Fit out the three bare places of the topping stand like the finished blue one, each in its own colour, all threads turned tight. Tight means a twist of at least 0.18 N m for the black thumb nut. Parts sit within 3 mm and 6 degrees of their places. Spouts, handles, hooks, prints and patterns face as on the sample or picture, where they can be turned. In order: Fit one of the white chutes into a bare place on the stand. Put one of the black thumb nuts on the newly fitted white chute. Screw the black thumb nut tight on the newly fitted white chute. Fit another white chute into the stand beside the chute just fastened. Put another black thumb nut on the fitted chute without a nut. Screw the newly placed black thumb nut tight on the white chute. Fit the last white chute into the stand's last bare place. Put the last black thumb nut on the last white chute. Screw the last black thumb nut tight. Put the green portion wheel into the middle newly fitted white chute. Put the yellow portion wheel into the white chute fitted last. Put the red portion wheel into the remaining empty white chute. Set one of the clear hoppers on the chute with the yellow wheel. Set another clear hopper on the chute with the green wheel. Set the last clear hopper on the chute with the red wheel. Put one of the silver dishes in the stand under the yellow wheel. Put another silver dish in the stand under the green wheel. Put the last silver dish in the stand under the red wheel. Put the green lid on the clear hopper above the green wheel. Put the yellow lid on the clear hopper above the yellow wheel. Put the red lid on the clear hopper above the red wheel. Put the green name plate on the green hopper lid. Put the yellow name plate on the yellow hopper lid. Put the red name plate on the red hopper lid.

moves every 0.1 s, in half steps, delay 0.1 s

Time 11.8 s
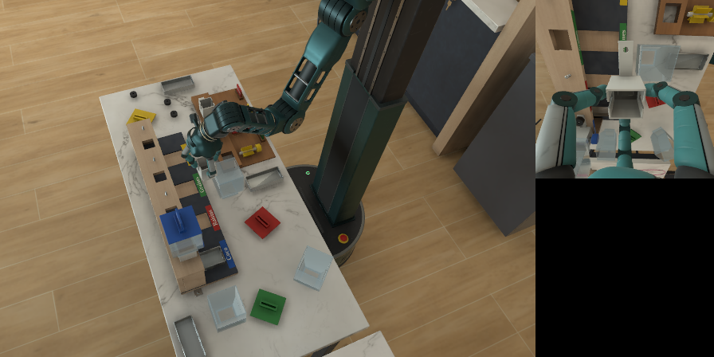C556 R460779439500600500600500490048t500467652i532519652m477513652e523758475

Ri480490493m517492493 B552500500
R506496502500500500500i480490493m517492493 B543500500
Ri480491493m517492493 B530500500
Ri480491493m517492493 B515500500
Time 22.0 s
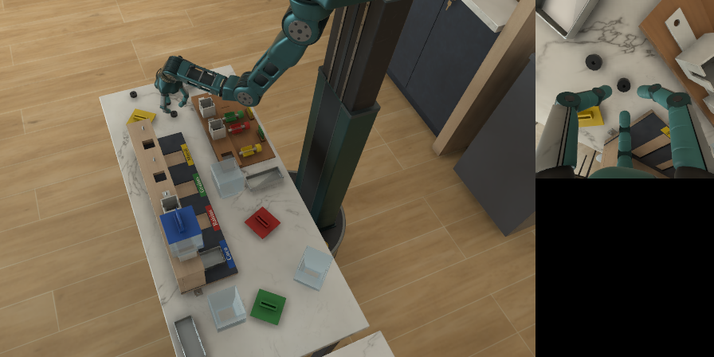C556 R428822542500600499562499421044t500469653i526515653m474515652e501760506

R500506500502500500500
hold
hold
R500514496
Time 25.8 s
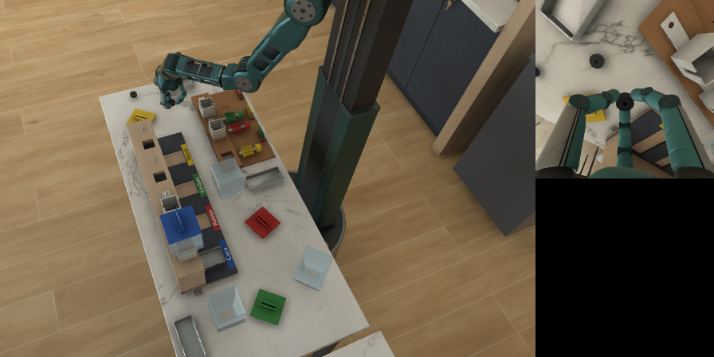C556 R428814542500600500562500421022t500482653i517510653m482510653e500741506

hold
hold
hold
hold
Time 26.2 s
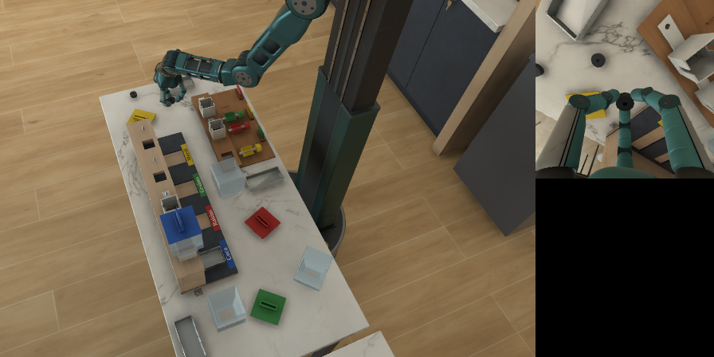C556 R428813542500600500562500421022t500482653i517510653m482510653e499739506

R502494480
R504488456
R507482428500500502500
R509476408
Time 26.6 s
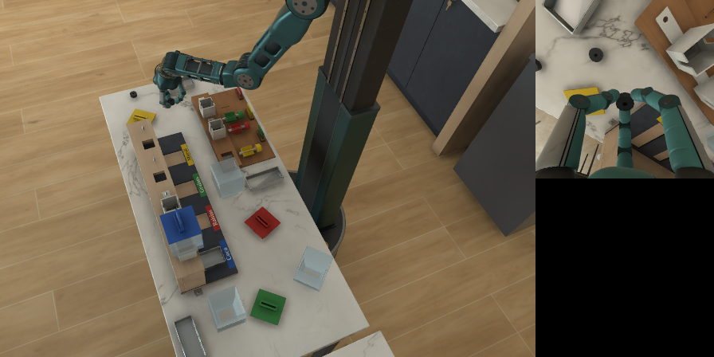C556 R429811533500600500562500421022t500482653i517510653m482510653e503741502

R511472394m510494494
R509472392t500509496i488493494m512493494
R509472392t500511495i487492493m513493493
R509472392496500500500i486492493m513492493
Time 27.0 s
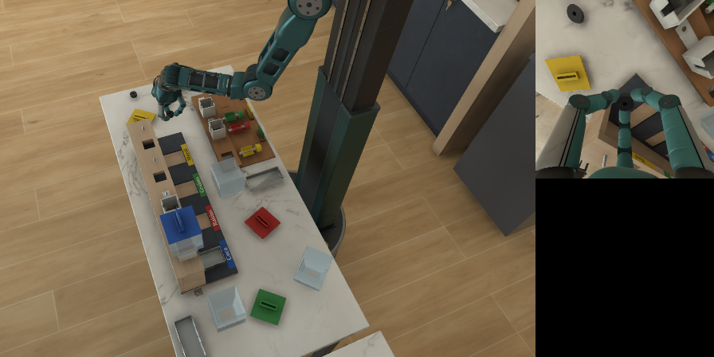C556 R431805513499600501562501421022t500482653i516509653m482510652e508744494

R509472390
R509472392
R509472392
R509472392
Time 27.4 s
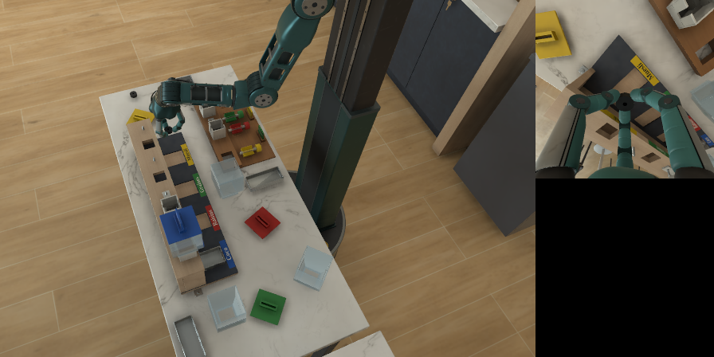C556 R433799487499600499562500421021t500483652i516509652m482510652e509744488

R509474390
R509476390
R509478390t500509496i489493494m511493494
R509480390t500508497i490494495m510494495
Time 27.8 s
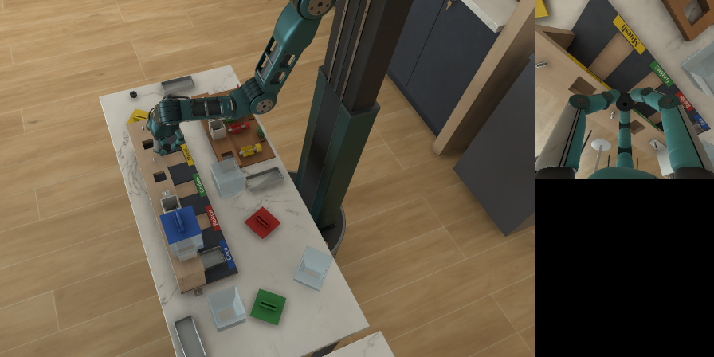C556 R435793463499600499562500421021t500483652i516509652m482510652e506742479

R509480390498500500500
R509482392i491494496
R509486402i491494495m510494495
R507490418
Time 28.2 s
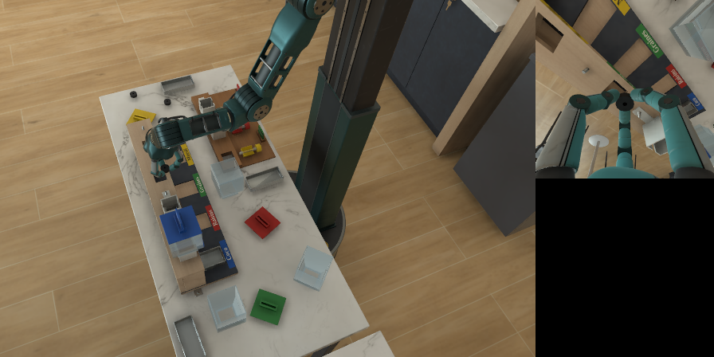C556 R437790443498600499562500421022t500482653i516509653m482510652e501737468

R505500440
R502510460
R502518482498500500500
R500518494
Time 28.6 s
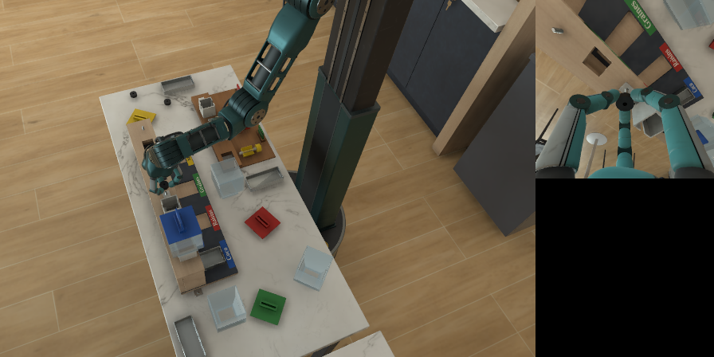C556 R438791431499600499562500421022t500483653i516509652m482510652e499733462

R500512500
hold
hold
R500504502498500498500
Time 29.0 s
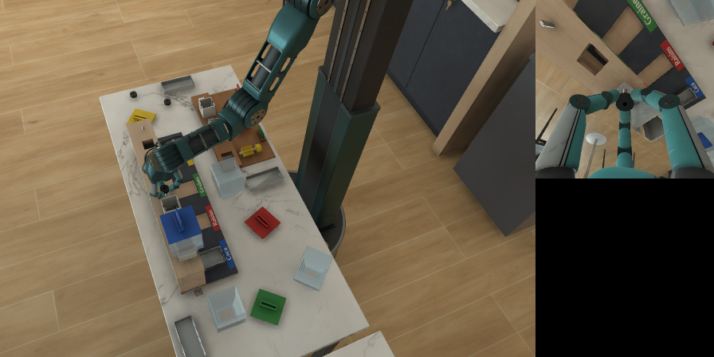C556 R438793431499600498562499421022t500483653i516509652m482510652e499733462

R500508504498498496500
R500508504
R500504502500498498500
hold
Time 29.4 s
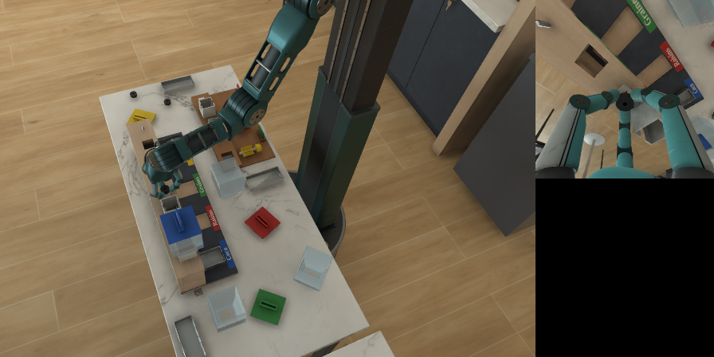C556 R438794432501600497563497422022t500483653i516509652m482510652e499733462

R500500500
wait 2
R500502500502500500500
R500504498
R500506498
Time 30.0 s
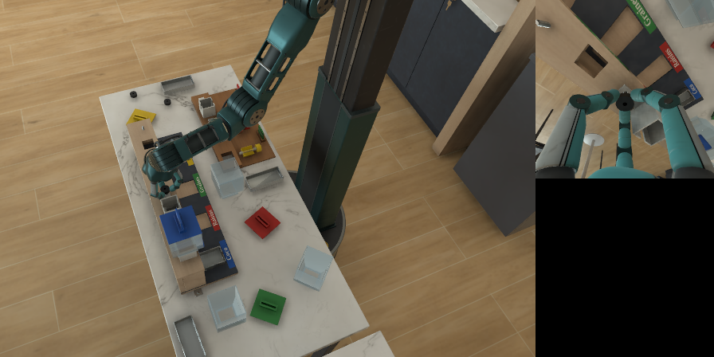C556 R438795432501600498563498422022t500483653i516509652m482510652e499733462

R500508500
R500514500
R500518500t500509496i490493495m511494495
R500512500t500508496i491494496m509494496
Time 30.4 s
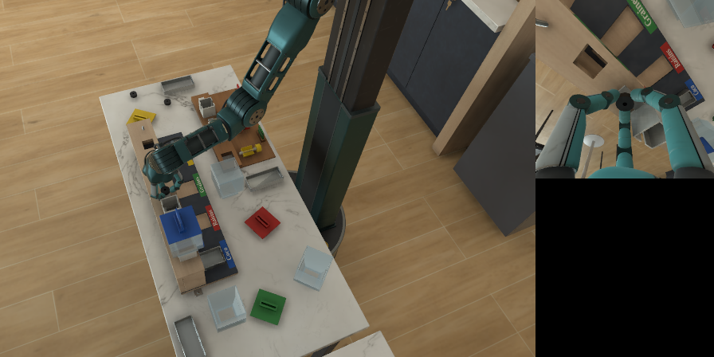C556 R438797432501600498563498422022t500483653i516509652m482510652e498733462

hold
Rt500509496i489493495m511494495
Rt500510496i488492494m512493494
R500502498500502500500t500511495i487492493m514492493
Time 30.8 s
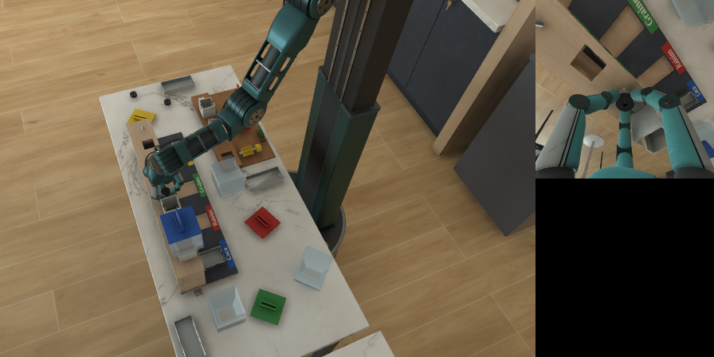C556 R438798432501600498563498422021t500483652i516509652m482510652e498733462

R500502498500514500500i487492493
R500502500500528500500i487492493
R500502500500538500500
R500502498500542500500
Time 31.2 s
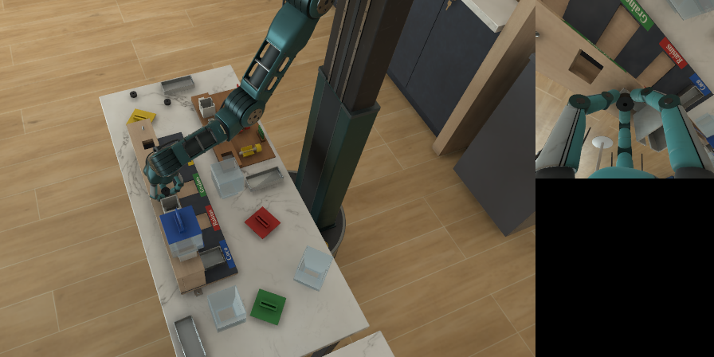C556 R438798432500600498545498411021t500483652i516509652m482510652e496731460

R500502498500540500500
R500502500500534500500
R500502500500522498500
hold
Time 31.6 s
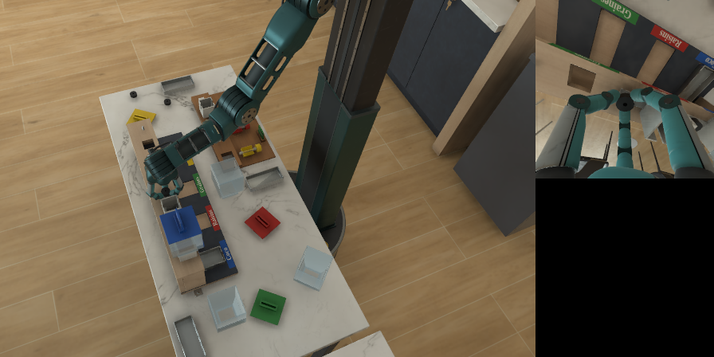C556 R439798432500600498526498403021t500483652i516509652m482510652e493727457

hold
Rt500510496i487492494
Rt500499501i496498499m505497499
Rt500480506i519511506m483510506
Rt500451506i534520506m467519506
Rt500442500i554531499m450529500
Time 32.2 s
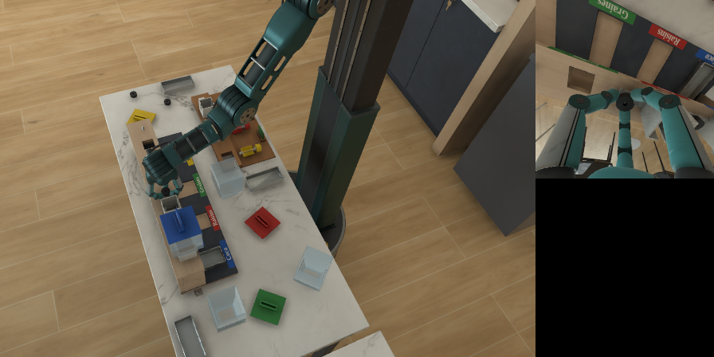C556 R439798432500600498525498403039t500472656i523514656m476514655e492727457

Rt500460497m463521497
R500500500t500476494i527515494m474515494
Rt500488496m488507496
Rt500492497
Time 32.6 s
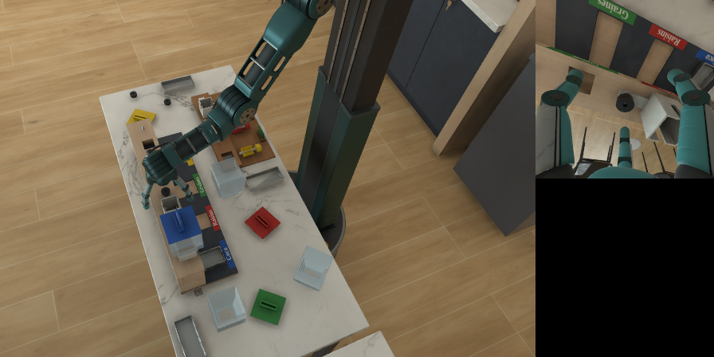C556 R439798432501600498525498403147t500418654i572542653m430541654e492727457

Rt500495498
R502500512500498500500
R508498526500494500500t500499500
R516498548502490500500t500502501
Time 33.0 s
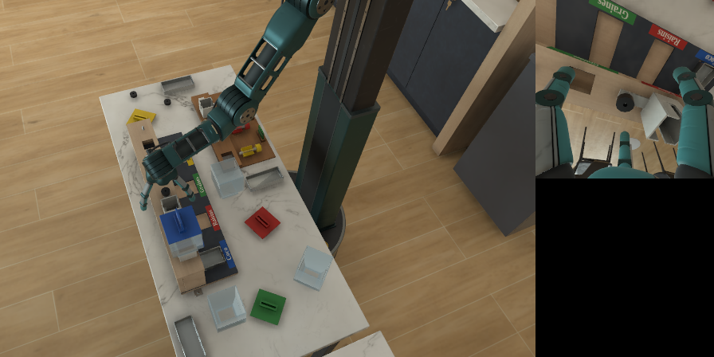C556 R439798434501600498527498404148t500414652i573542653m427542653e494729460

R519498564502488502500
R521500574502488502500t500502500
R521500570502488500500
R515500554502490500500
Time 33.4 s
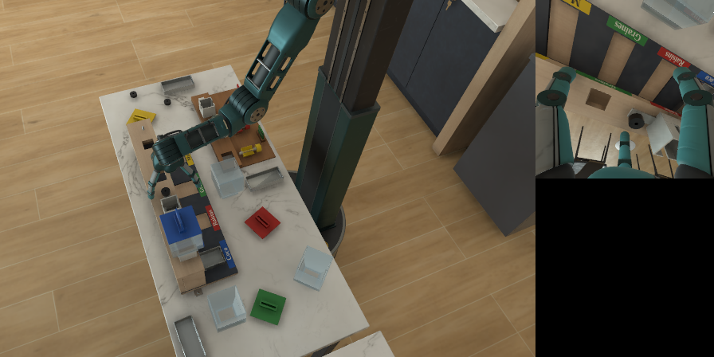C556 R443797448500600499536500407148t500416653i573542653m427542653e503739471

R512500536502494500500
R506500518502496500500
hold
R500500500
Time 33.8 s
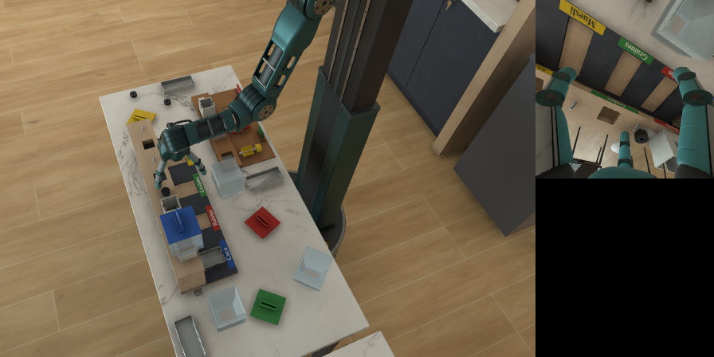C556 R445797453500600500539500408148t500416652i573542653m427542653e507741474

R500500500
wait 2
R512500496
R524500492
R528500492
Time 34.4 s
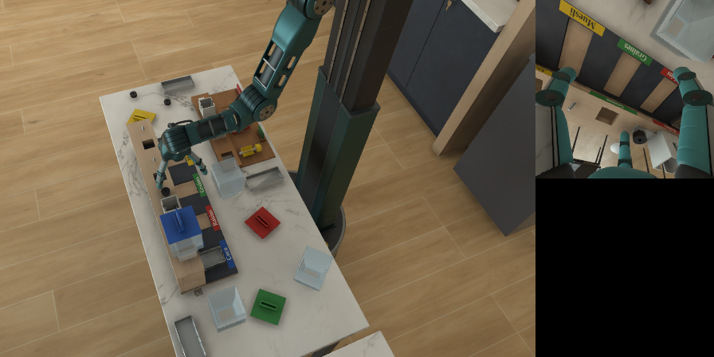C556 R448797452500600500539501408148t500416652i573542653m427542653e508741474

R524500494
R528500494
R530500488
R528500478
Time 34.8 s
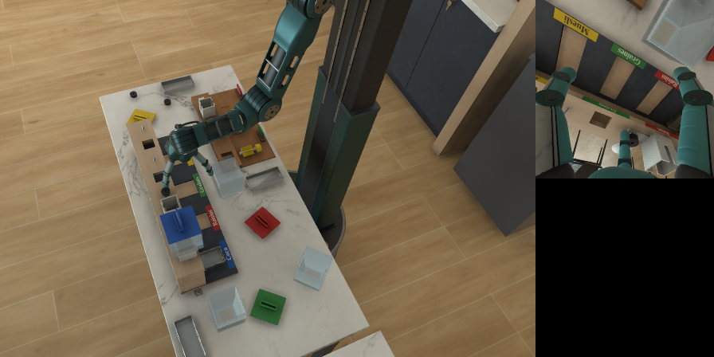C556 R452797452499600500537501407148t500416652i573542653m430540654e512743476

R520502472m496502498
R510502468m495503498
R500500470m493504497
R488500474m491505496
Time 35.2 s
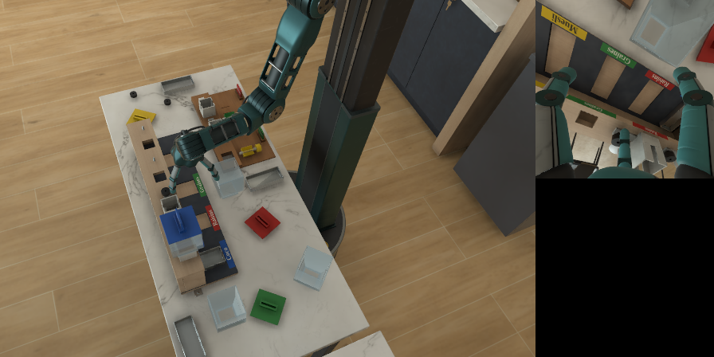C556 R456797446500600501539501408148t500416652i573542653m431540654e512742474

R478500480m491505496
R472500488m491505496
R468498496m491505496
R464498506m493504497
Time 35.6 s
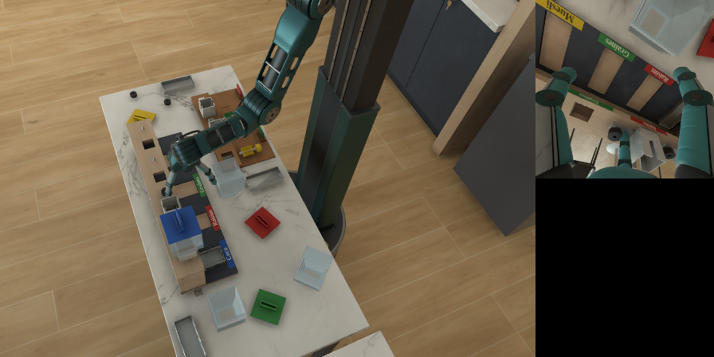C556 R451797444500600501540501408148t500416652i573542653m423545650e508740470

R470500518
R480500524m501499501
R490498526m505497502
R502498524
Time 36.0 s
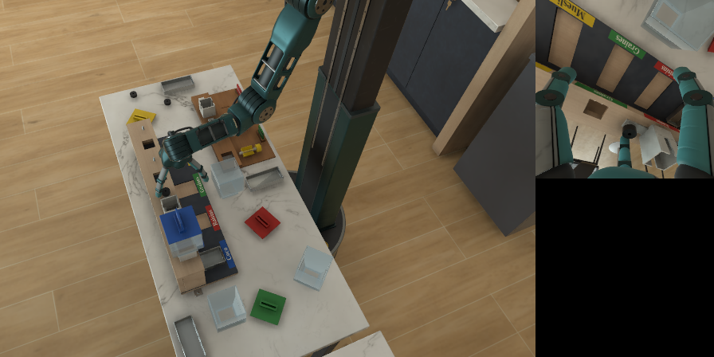C556 R447797448500600500539500408148t500416652i573542653m422545650e506740472

R510500522m505497502
R518502520m507496503
R524500514m508495504
R530500504m509495504
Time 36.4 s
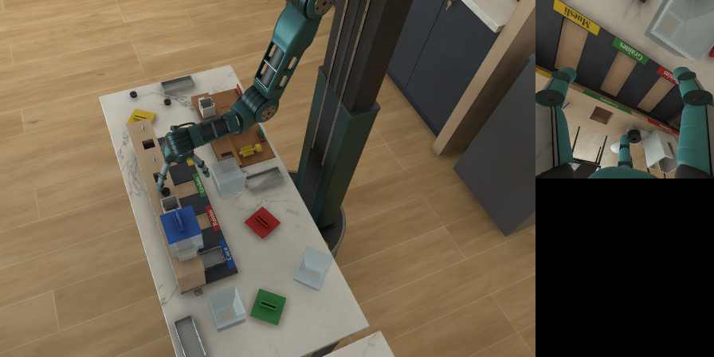C556 R449797452499600500537501407148t500416652i573542653m424544651e509742475

R534500494m509495504
R536502482m507496503
R532504470m505497502
R514502466m499501500
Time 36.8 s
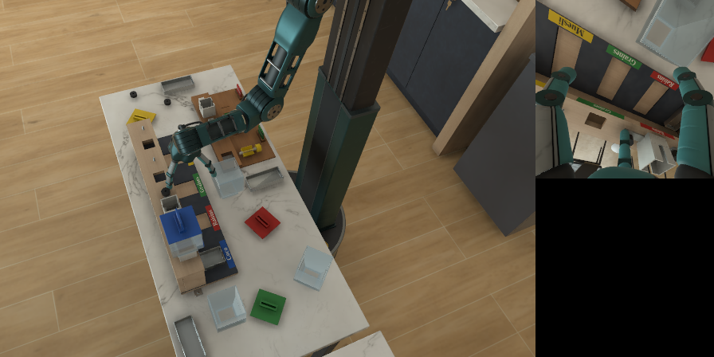C556 R455797449499600500538501408147t500416652i573542653m433539655e513743475

R500500472m496502499
R490500478m494504498
R482500484m493504497
R476500488
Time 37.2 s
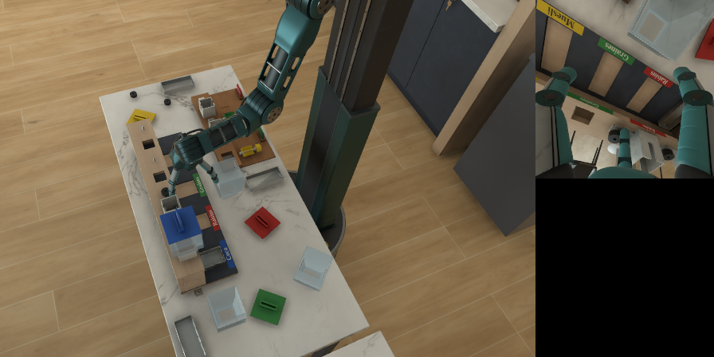C556 R454797445500600501540500408147t500416652i573542653m433539655e511741472

R470500494m491505496
R464498504m490506496
R464498516m492505496
R472500528
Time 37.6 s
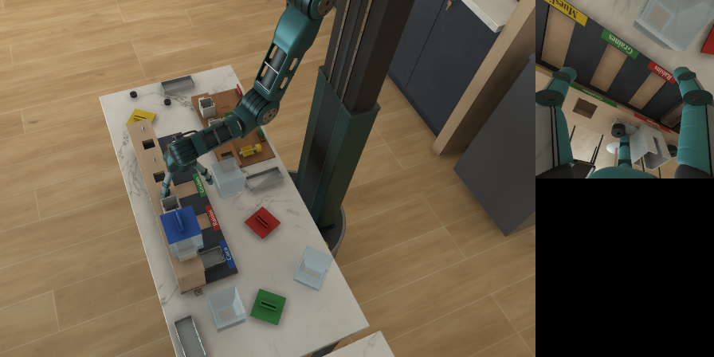C556 R449797444500600501540501408148t500416652i573542653m422545651e507740470

R486500530m501500500
R500498526m504498502
R510498522m505497502
R516500518
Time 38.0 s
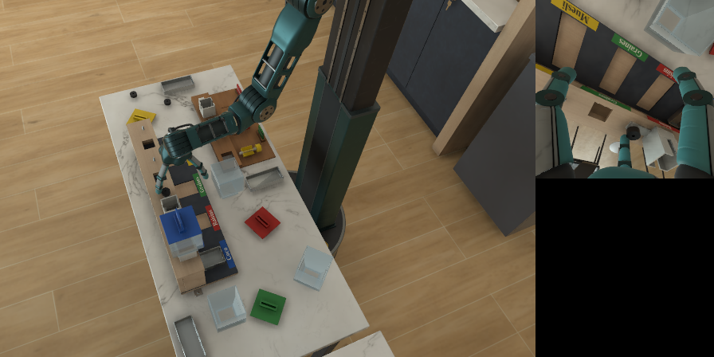C556 R447797451499600500539500408148t500416652i573542653m422545650e507741473

R522502514m507496503
R528502506m508495504
R534500496m509495504
R536502484m508495504
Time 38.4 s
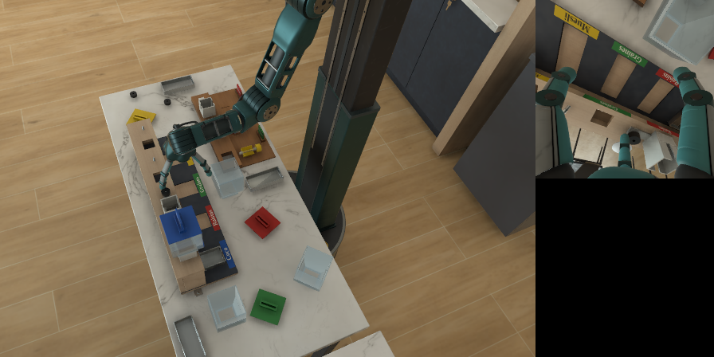C556 R451797453499600500536501407148t500416652i573542653m428541653e511742475

R534502472
R520504464
R504502470m497502499
R490500476m494503498
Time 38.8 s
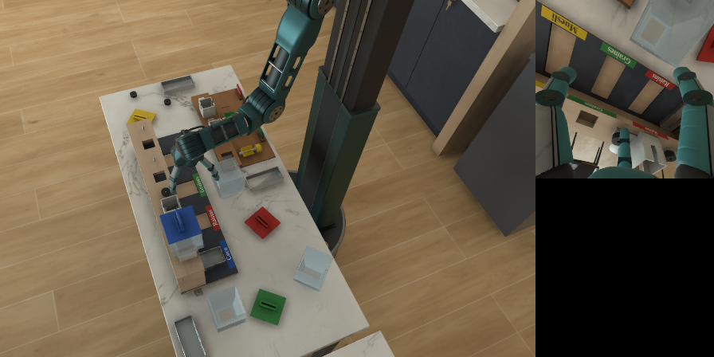C556 R456797446499600501539501408148t500416652i573542653m432539655e512742474

R484498484m495503498
R476498488m494504497
R470500492m492505496
R464500500m490506495
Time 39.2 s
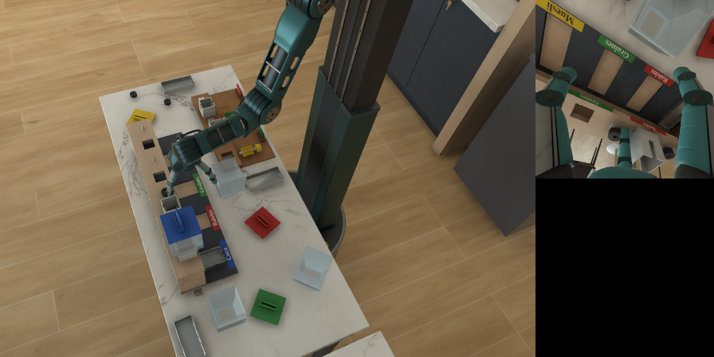C556 R453798443501600500541500409148t500416652i573542653m432539654e509741471

R462500514m489507495
R466498528m493504497
R480498532
R498498528m502499501
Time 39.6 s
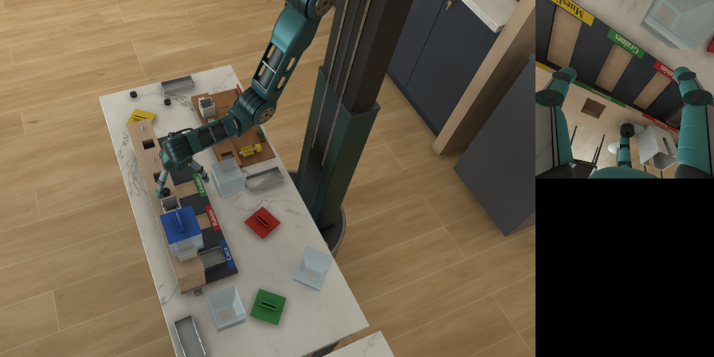C556 R446797448500600500539500408148t500416652i573542653m421545650e506740471

R508498524m505497502
R502500520
R494502520m506497503
R490502516m506497503
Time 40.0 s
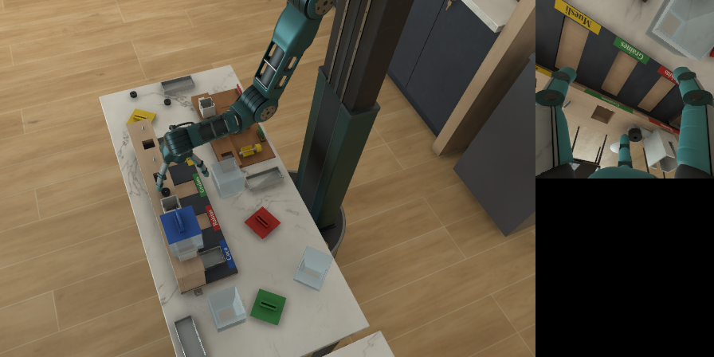C556 R446798453500600500539500408148t500416652i573542653m426543652e507741474

R486500510m503499501
R490498504
Rm499500500
hold
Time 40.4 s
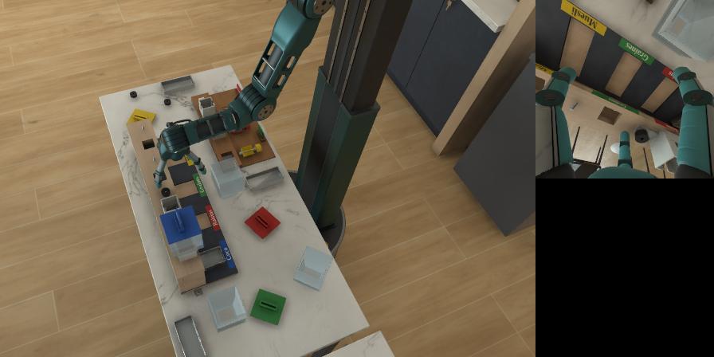C556 R445797453500600500539500408148t500416652i573542653m427542652e506741474

hold
hold
hold
R512500498
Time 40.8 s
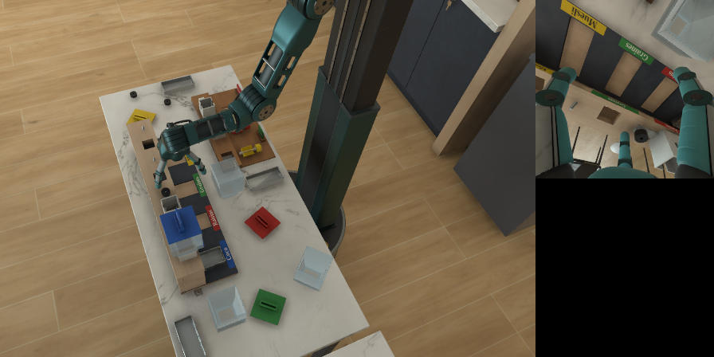C556 R445797453500600500539500408148t500416652i573542653m427542653e506741474

R524500494
R528500492
R526500494
R526500494
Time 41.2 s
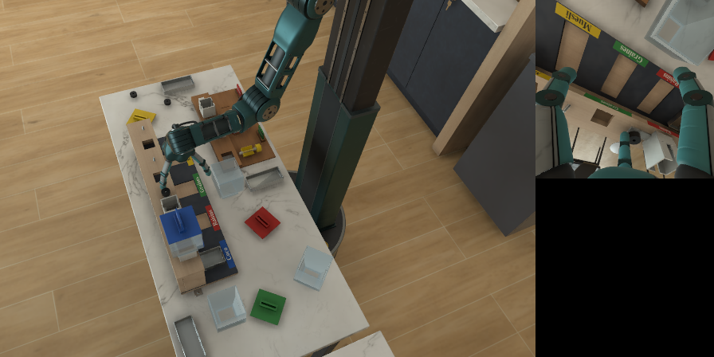C556 R450797453499600501538501407148t500416652i573542653m427542653e510742475

R530500488
R528500478
R522502472
R510502468m496503498
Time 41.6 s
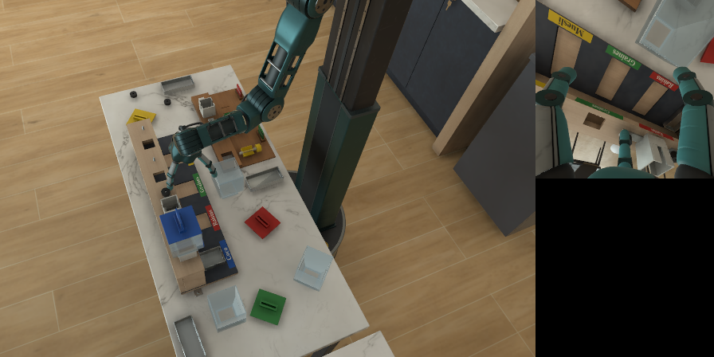C556 R455797450500600501538501408148t500416652i573542653m431540654e513743475

R498500470m494503497
R488500474m492505496
R480500480m491505496
R472498486m490506496
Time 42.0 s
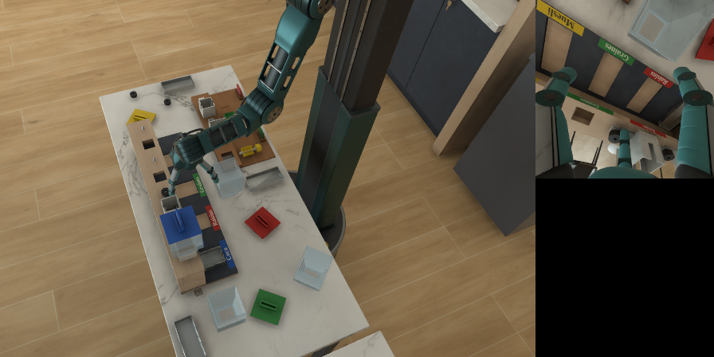C556 R454798445500600501540500408148t500416652i573542653m431540654e511741472

R466498494m490506496
R464498506m491505496
R470500518
R480500524m501500500
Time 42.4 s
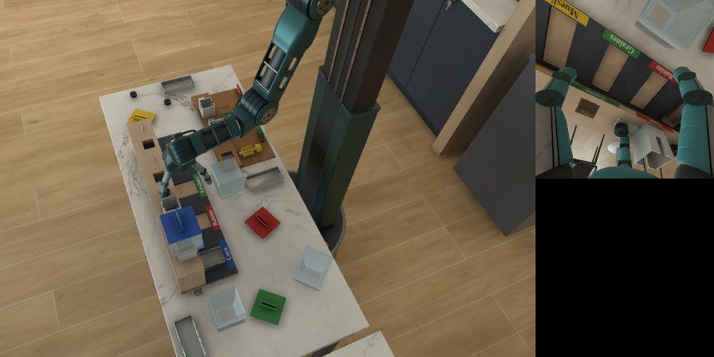C556 R448797446500600500539500408148t500416652i573542653m421546650e507740470

R490500526m505497502
R500500524
R508498522m505497502
R516500518m506496503
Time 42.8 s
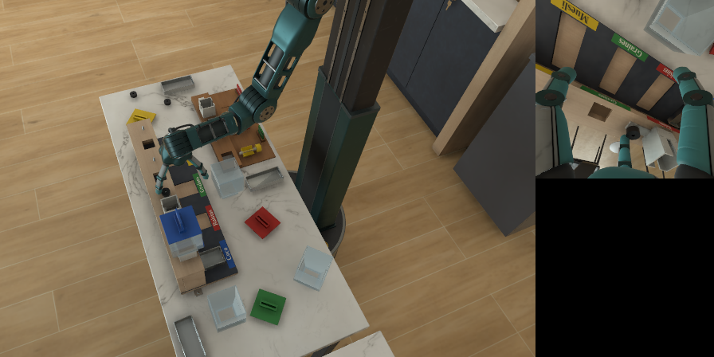C556 R447797450500600500539500408148t500416652i573542653m422545650e507741473

R524500514m508496504
R530500506m508495504
R534500496m509495504
R534502482m507496503
